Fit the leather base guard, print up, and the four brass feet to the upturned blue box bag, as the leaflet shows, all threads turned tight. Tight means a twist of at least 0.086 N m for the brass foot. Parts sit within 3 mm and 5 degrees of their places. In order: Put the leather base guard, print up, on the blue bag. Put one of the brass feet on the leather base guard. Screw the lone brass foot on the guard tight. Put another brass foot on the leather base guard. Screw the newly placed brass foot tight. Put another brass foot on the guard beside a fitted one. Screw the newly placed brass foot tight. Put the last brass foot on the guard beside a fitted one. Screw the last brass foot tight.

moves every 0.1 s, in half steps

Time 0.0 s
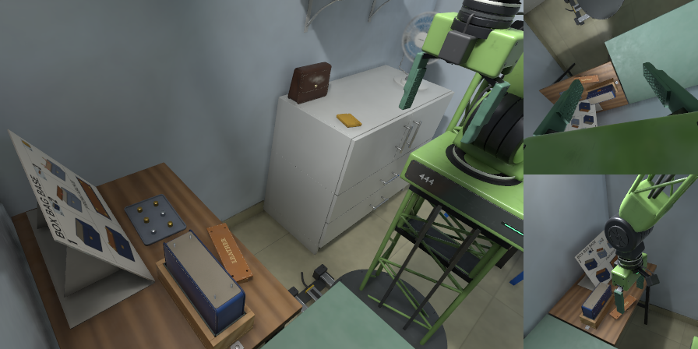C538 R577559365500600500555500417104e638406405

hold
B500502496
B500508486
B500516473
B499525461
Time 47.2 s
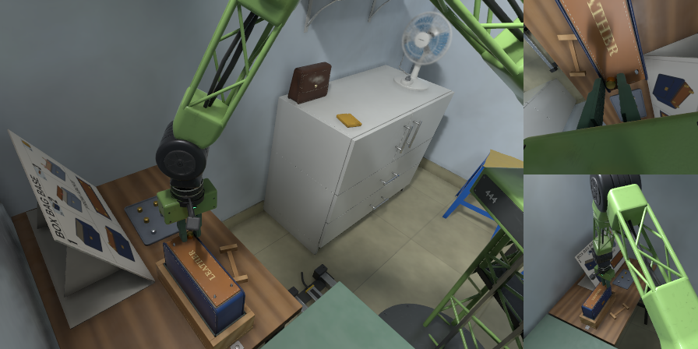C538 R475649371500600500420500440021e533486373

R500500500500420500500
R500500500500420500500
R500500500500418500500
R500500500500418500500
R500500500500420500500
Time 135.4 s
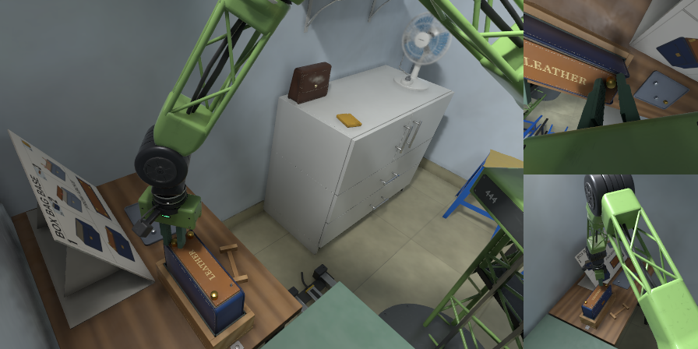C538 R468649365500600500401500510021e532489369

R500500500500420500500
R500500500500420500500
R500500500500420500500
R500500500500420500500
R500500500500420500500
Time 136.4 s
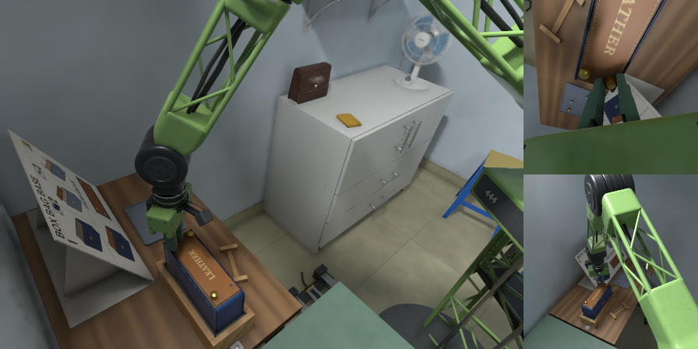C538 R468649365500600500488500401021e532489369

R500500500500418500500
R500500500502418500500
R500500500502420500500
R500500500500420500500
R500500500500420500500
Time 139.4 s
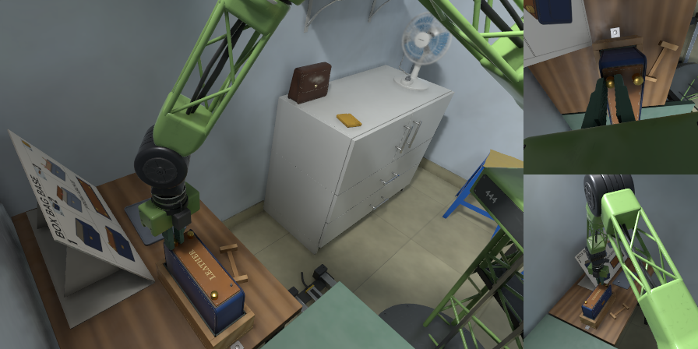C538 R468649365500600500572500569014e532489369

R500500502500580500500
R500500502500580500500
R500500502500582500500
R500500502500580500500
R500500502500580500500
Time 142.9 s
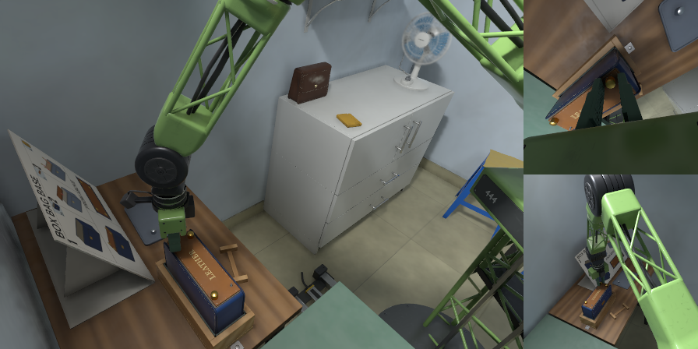C538 R468649365500600500473500596021e532489369

hold
hold
hold
R500500500500464500500
R500500500500430500500
R500500500500420500500
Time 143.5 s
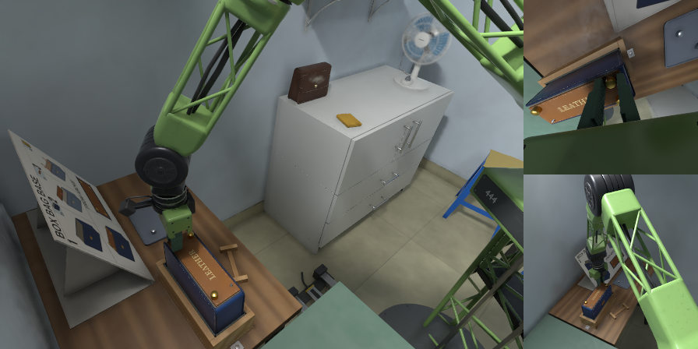C538 R468649365500600500442500581021e532489369

R500500500500420500500
R500500500500420500500
R500500500500420500500
R500500500500420500500
R500500500500420500500
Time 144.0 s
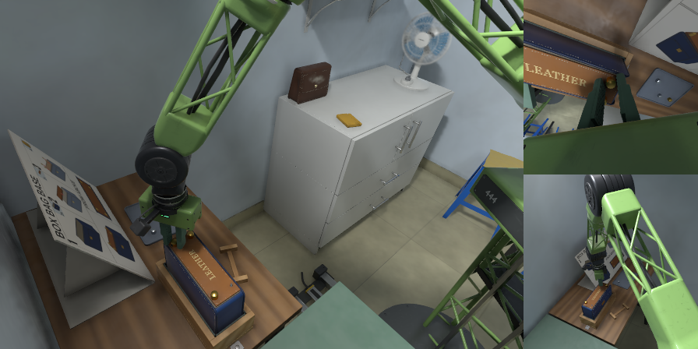C538 R468649365499600500401500517021e532489369

R500500500500420500500
R500500500500420500500
R500500500500420500500
R500500500500420500500
R500500500500420500500
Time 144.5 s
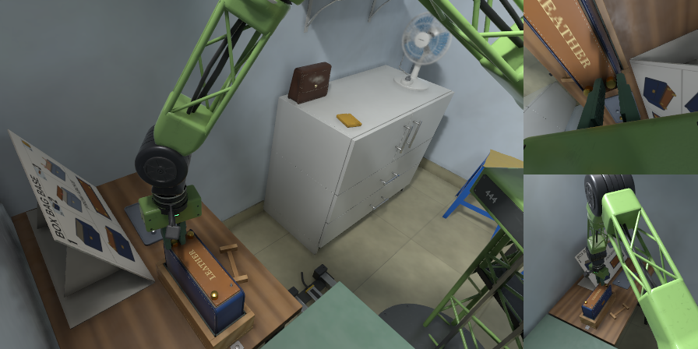C538 R468649365500600500418499443021e532489369

R500500500500418500500
R500500500500418500500
R500500500500420500500
R500500500500420500500
R500500500500420500500
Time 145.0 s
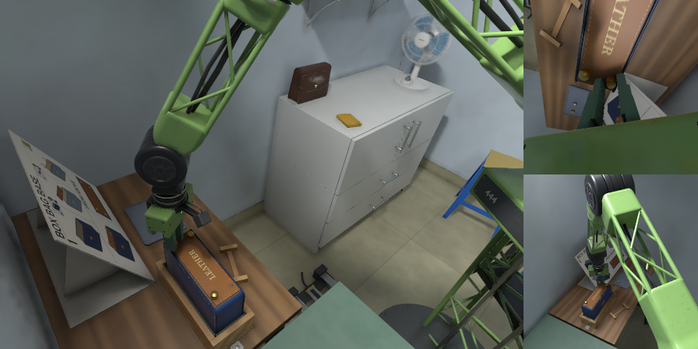C538 R468649365500600499482499402021e532489369

R500500500500420500500
R500500500502420500500
R500500500502420500500
R500500500500420500500
R500500500500420500500
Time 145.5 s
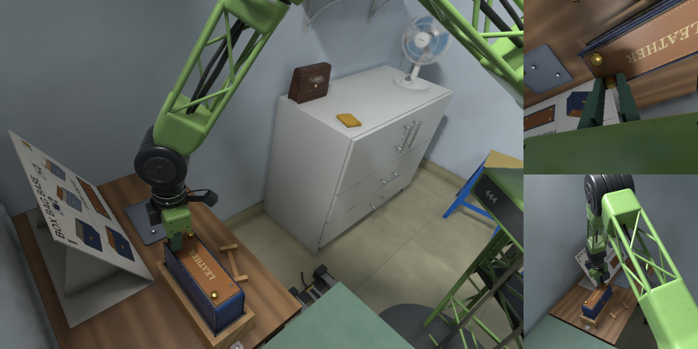C538 R468649365500600500556500417021e532490369

R500500500500420500500
R500500500500420500500
R500500500500420500500
R500500500500420500500
R500500500500420500500
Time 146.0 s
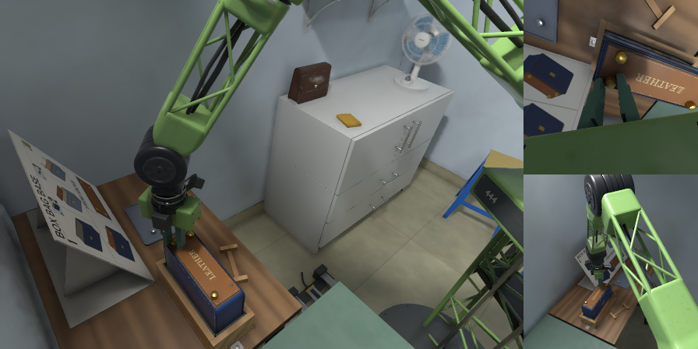C538 R468649365500600500598500480021e532490369

R500500500500420500500
R500500500500418500500
R500500500500418500500
R500500500500420500500
R500502500500420500500
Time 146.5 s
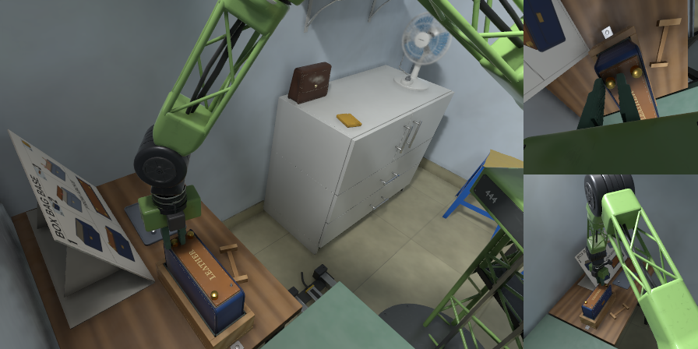C538 R468649365500600500584500555021e532490369

R500502500500420500500
R500500500500420500500
R500498500500420502500
R500500500500420502500
R500500500500438500479
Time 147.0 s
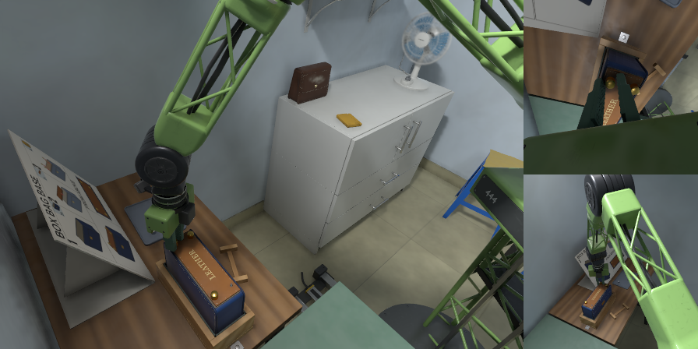C538 R468649365500600500523500597021e532489369

R500500500500468500500
R500500500500490500500
hold
hold
R500500500500500500500
hold
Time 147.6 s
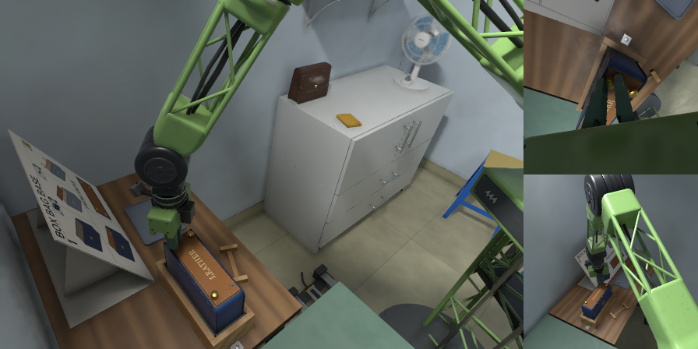C538 R468649365500600500514500599013e532490369

hold
R500500502500534500500
R500500500500566500500
R500500500500576500500
R500500500500578500500
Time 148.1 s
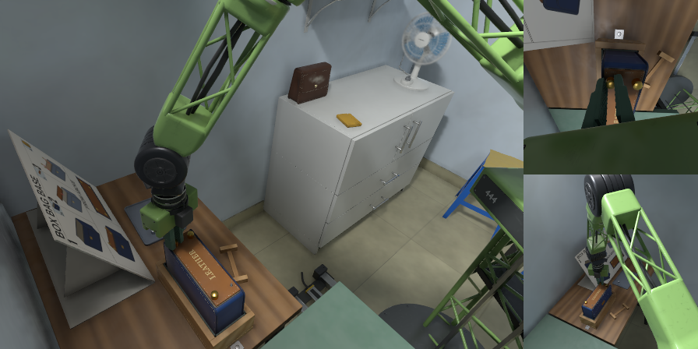C538 R468649365500600500564500577013e532490369

R500500502500578500500
R500500500500580500500
R500498500500580500500
R500498500500580500500
R500498502500580500500
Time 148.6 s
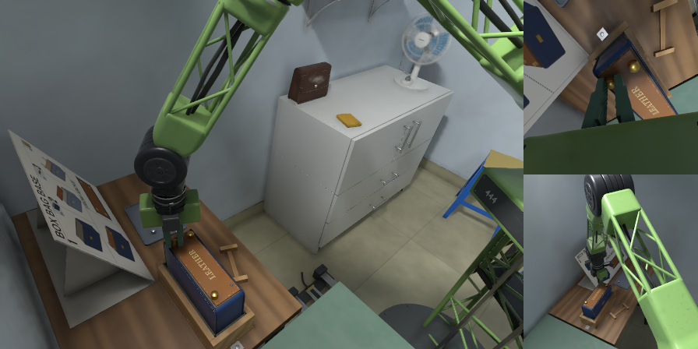C538 R468649365500600500598500518013e532490369

R500498500500582500500
R500498500500582500500
R500498500500580500500
R500498500500580500500
R500498500500580500500
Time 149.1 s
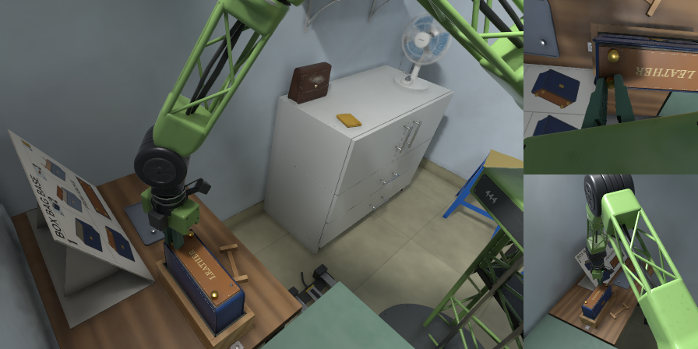C538 R468649365500600500582500443013e532490369

R500498500500582500500
R500498500500582500500
R500498500500580500500
R500498500500580500500
R500498500500580500500
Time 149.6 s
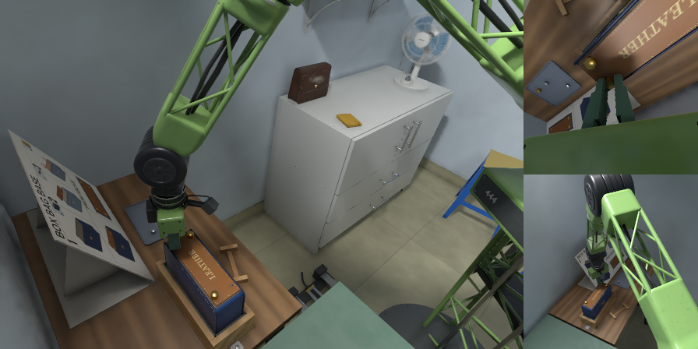C538 R468649365500600500518500402013e531490369

R500498500500582500500
R500498500500582500500
R500498500500580500500
R500498500500580500500
R500498500500580500500
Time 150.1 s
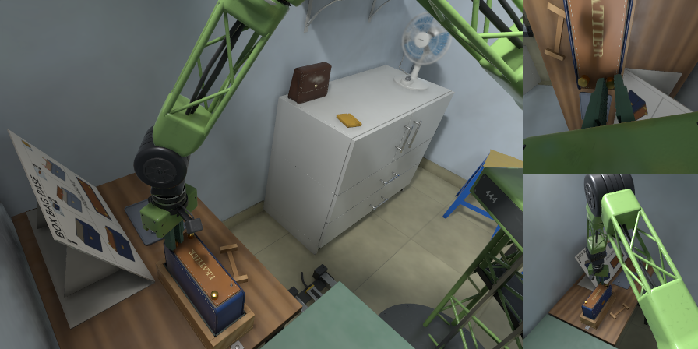C538 R468649365500600500444500417013e531490369

R500498500500580500500
R500498500500580500500
R500498500500580502500
R500498500500578502500
R500498500500578500500
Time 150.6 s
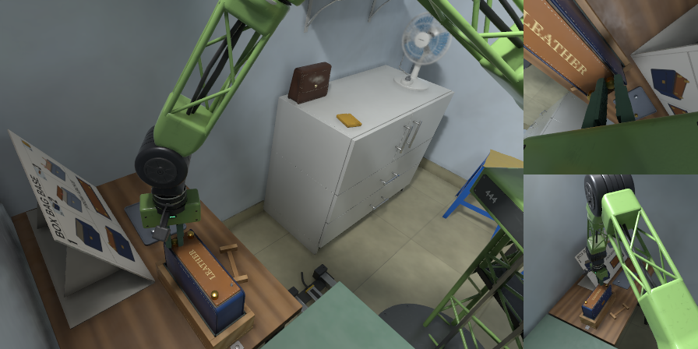C538 R468649365500600500402500480013e532490369

R500498500500578500500
R500498500500578500500
R500498500500578500500
R500498500500578500500
R500498500500576500500
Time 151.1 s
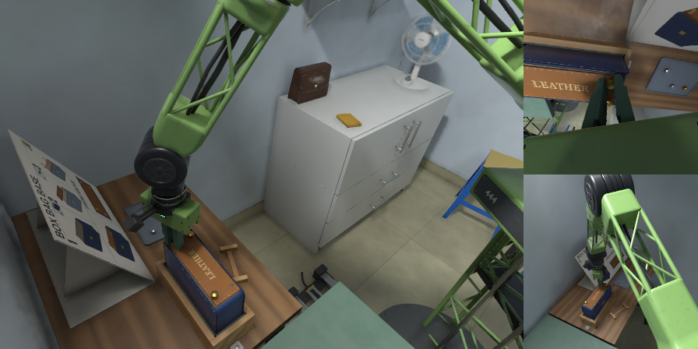C538 R468650365500600500415500552013e532490369

R500498500500576500500
R500498500500578500500
R500498500500578500500
R500498500500576500510
R500498500500552500508
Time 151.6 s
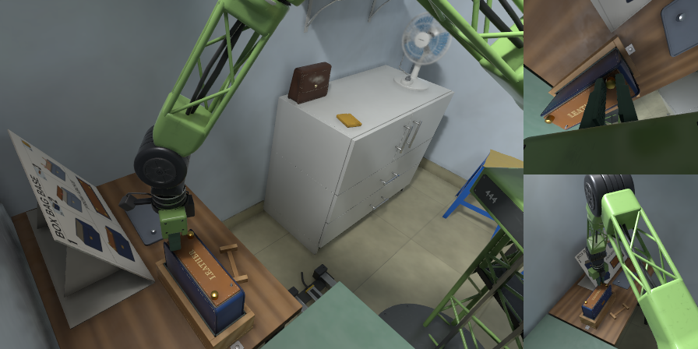C538 R468649365500600500470500595023e532490369

hold
hold
hold
hold
R500500500500466500500
R500502502500432500500
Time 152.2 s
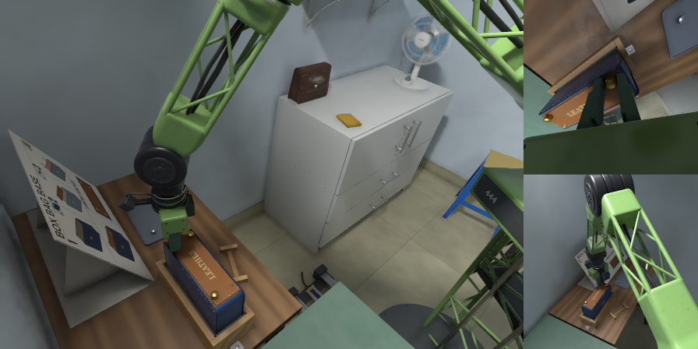C538 R468649365500600500456500590021e532490369

R500502502500420500500
R500500500500418500500
R500498498500420502500
R500500500500420500500
R502500500500420500500
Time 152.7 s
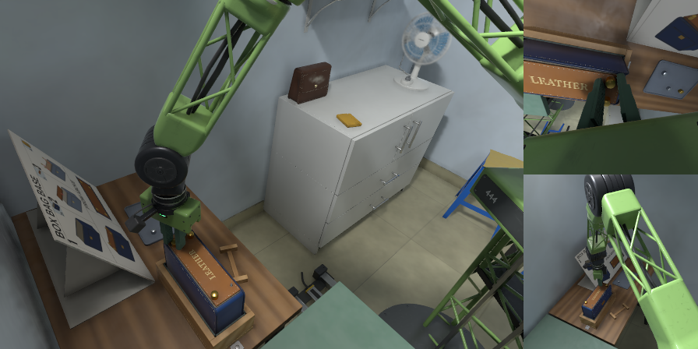C538 R468649365500600500406500533021e532490369

R500500500500420500500
R500500500500420500500
R500502500500420500500
R500500500500420500500
R500498500500418500500
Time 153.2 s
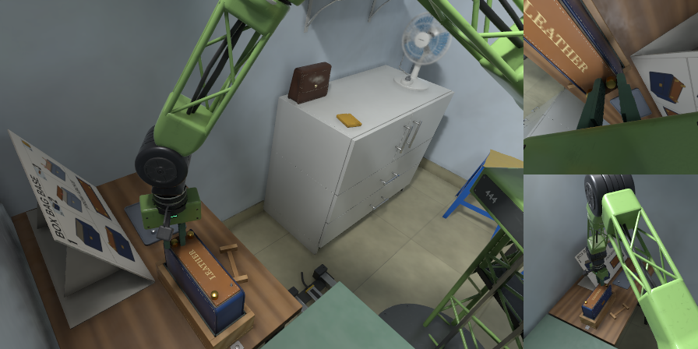C538 R468649365500600500409500458021e532490369

R500500500500418500500
R500502500500420500500
R500500500500420500500
R500500500500420500500
R500500500500420500500
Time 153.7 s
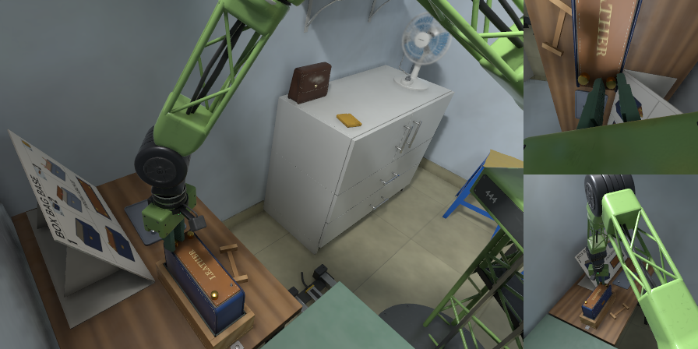C538 R468650365500600499465499406021e532490369

R500500500500420500500
R500500500502420500500
R500500500502420500500
R500500500500420500500
R500500500500420500500
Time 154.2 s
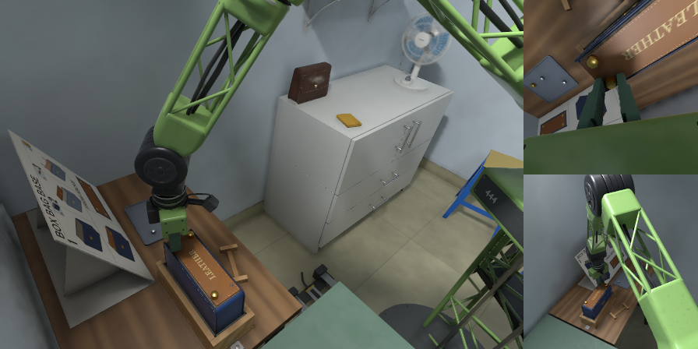C538 R468650365500600500541500409021e532490369

R500500500500420500500
R500500500500420500500
R500500500500420500500
R500500500500418500500
R500500500500418500500
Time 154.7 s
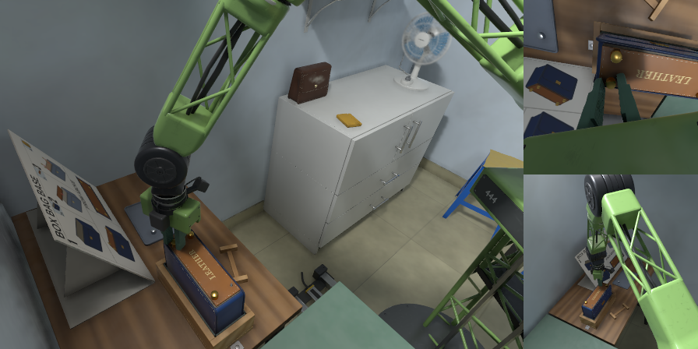C538 R468650365500600500594500465021e532490369

R500500500500420500500
R500500500500420500500
R500500500500420500500
R500500500500420500500
R500500500500420500500
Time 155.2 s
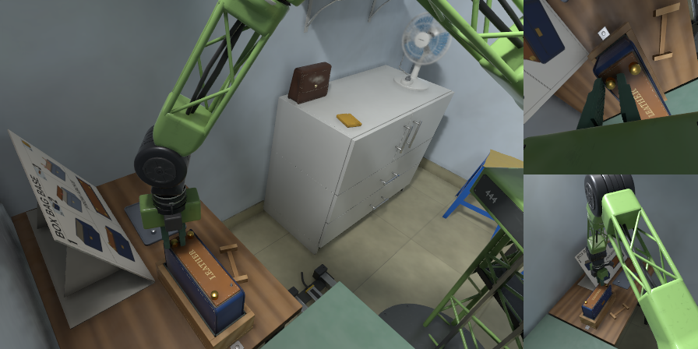C538 R468650365500600500592500540021e531490369

R500500500500420500500
R500500500500420500500
R500500500500420502500
R500500500500420502500
R500498500502420500500
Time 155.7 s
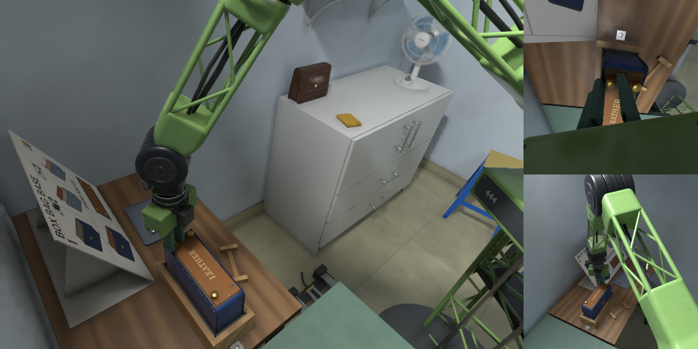C538 R468649365500600500537500593021e532490369

R500500500502436500479
R500500500500468500500
R500500500500490500500
R500500500
hold
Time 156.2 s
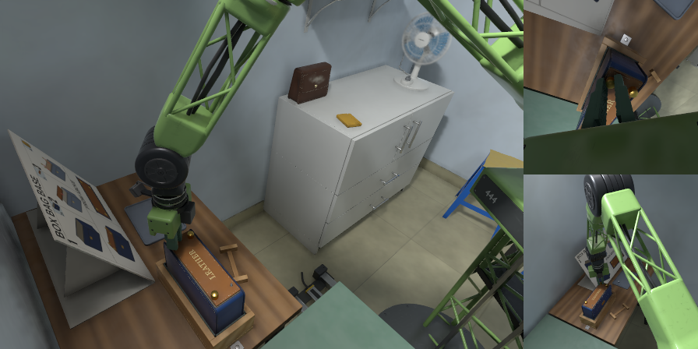C538 R468649365499600500515500599014e532490369

hold
hold
hold
R500500500500534500500
R500500500500568500500
R500500502500578500500
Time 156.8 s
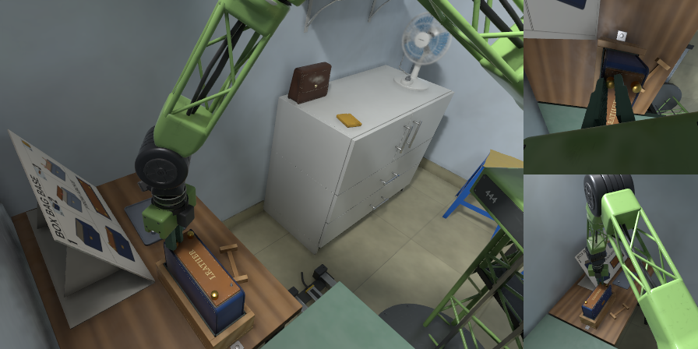C538 R468650365500600500547500588013e532490369

R500500502498580500500
R500500500498580500500
R500500500500578500500
R500500502500578500500
R500500502500580500500
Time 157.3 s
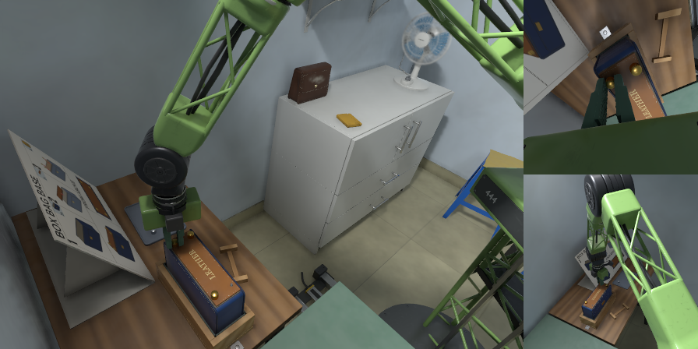C538 R468650365500600500595500531013e532490369

R500500502500580500500
R500500500500578500500
R500500500500578500500
R500500502500580500500
R500500502500580500500
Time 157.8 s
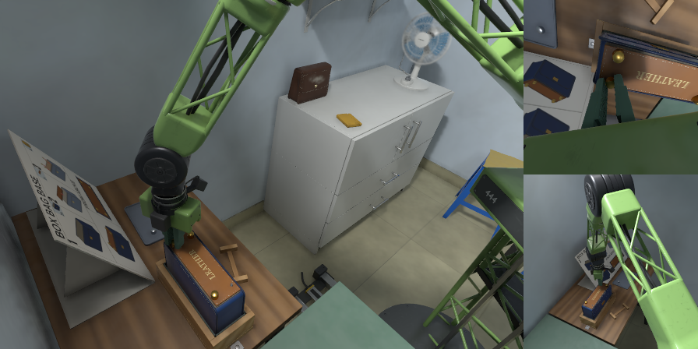C538 R468650365500600500590500457013e532490369

R500500502500578500500
R500500500500578500500
R500500500500580500500
R500500500500580500500
R500500502500578500500
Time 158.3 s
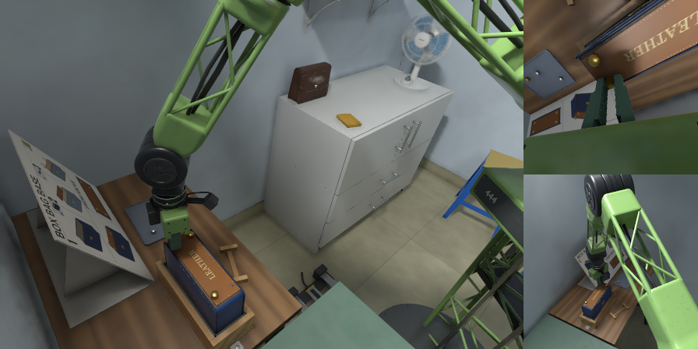C538 R468650365500600500535500406013e531490369

R500500502500578500500
R500500500500580500500
R500498500500580500500
R500498500500580500500
R500498502500580500500
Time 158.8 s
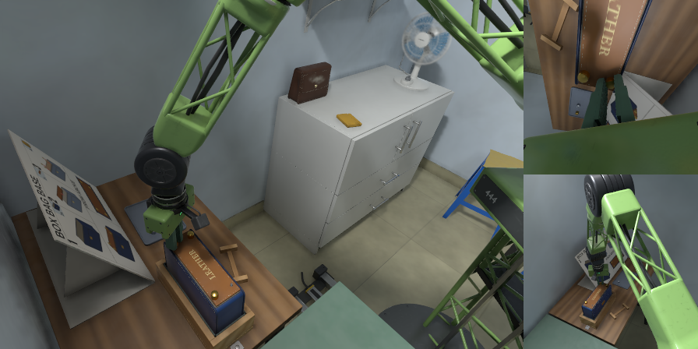C538 R468650365500600500461500408013e532490369

R500498502500580500500
R500500500500580500500
R502500500500580500500
R502500500500580500500
R500500500500580500500
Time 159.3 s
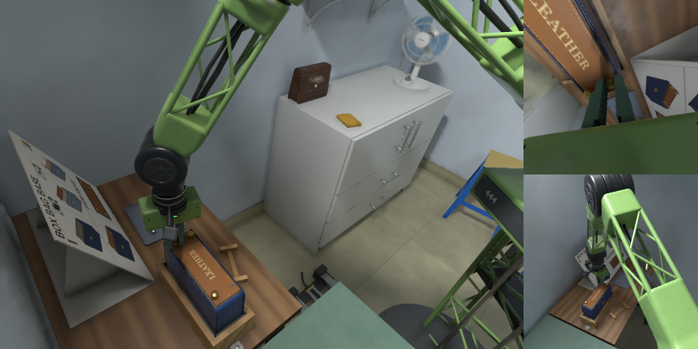C538 R468650365500600500408500461013e532490369

R500500500500564500510
R500500500500532500507
R500500500500510500500
hold
hold
hold
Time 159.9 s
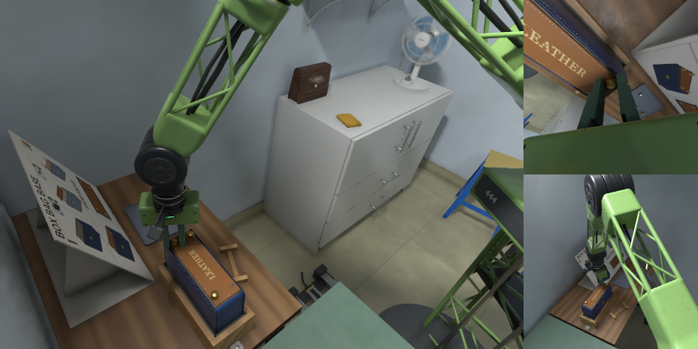C538 R468650365500600500402500482021e531490369

R500478502500490500500
R496460509500482500509
R488462532500474500500
R475478556500466500500
R466490569500464500500
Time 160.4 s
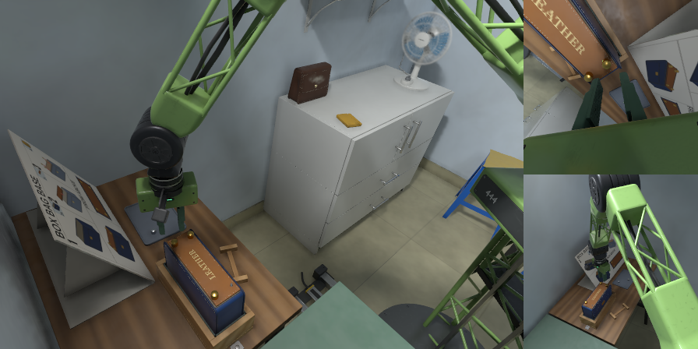C538 R465642372500600500407500463030e534486374

R468496571500464500500
R468500571500464500500
R468502569500464500500
R468500569500464500500
R468500569500464500500
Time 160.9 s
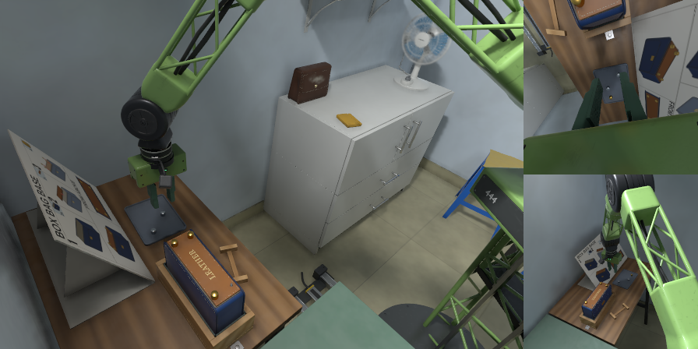C538 R455642391500600500425500433030e531491387

R468500571500464502500
R468500571500464502500
R468504571502464500500
R468506569502464500500
R468512567500464500500
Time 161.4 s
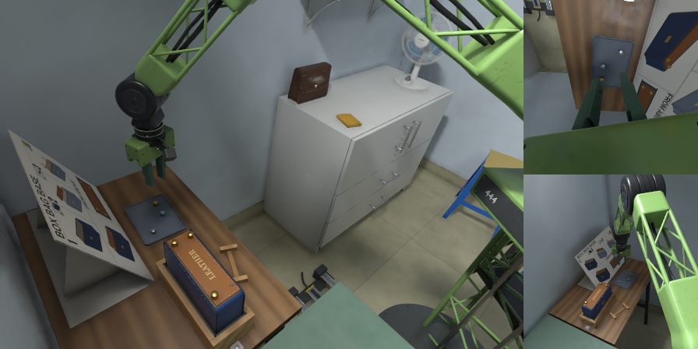C538 R446643411500600500453500412030e528498399

R470520568500466500500
R471534562500466500500
R473542554502464502500
R479556545502464502500
R485566534500464500500
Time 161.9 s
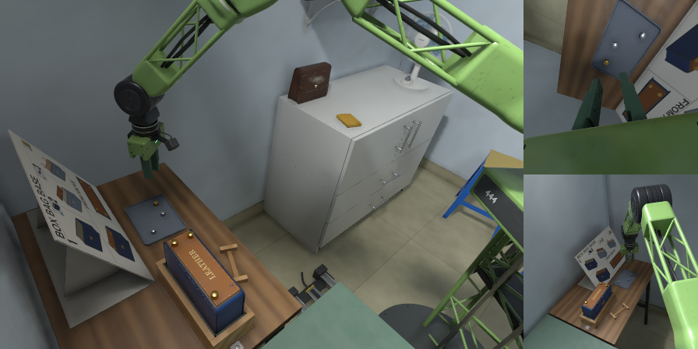C538 R439653427500600500486500401030e523512410

R489572522500464500500
R493574515500464502500
R497570505502466502500
R500562502502472500500
R500546498500484500500
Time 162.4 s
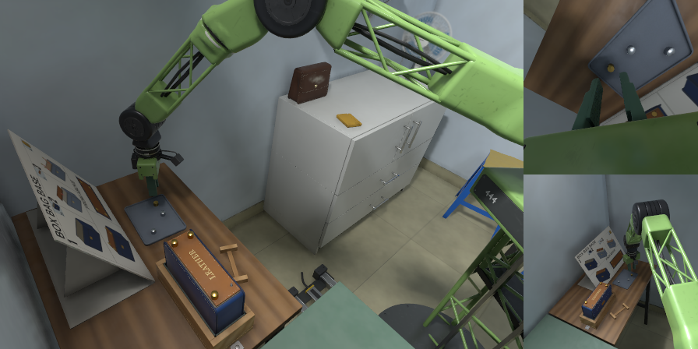C538 R437672430500600500519500402030e518528413

R500530500
R500516500
R500508500
hold
R500500500500498500500
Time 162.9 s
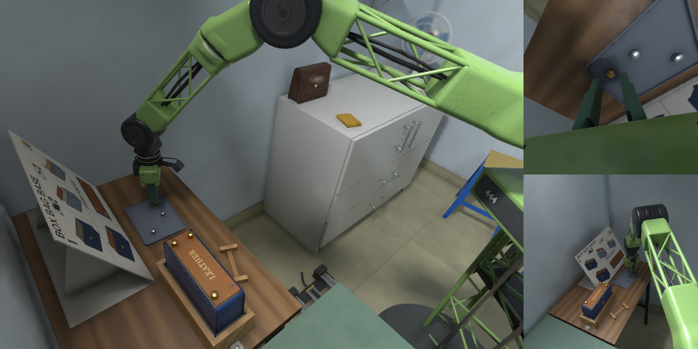C538 R437677430500600500521500402030e517532413

hold
hold
R502520500500500500495
R502538500
R500542500
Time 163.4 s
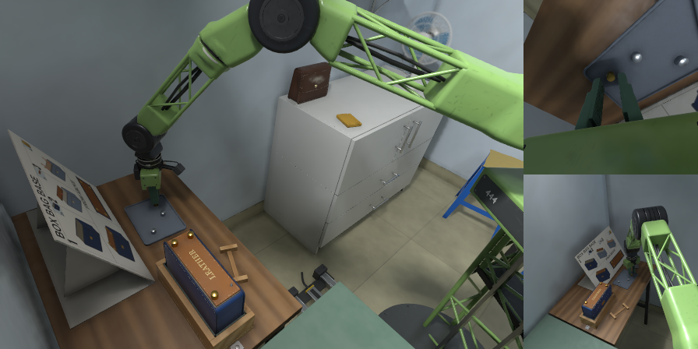C538 R437681430500600500521500402025e516535413

R500532500
R500516500
hold
R500500500
R500500500500500500475
